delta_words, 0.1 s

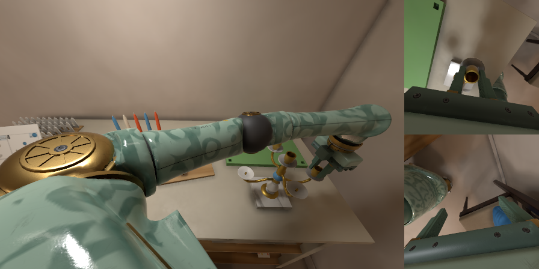R 441 618 -236, 0 100 0, 97 0 -25, 110. L 394 422 298, -1 100 0, 15 0 -99, 28. Base. Head 50 41. Camera 1390, 0 66 75, 100 0 0

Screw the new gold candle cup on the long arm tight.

R right 0 L right 0 ccw 1 open 10 B500500500
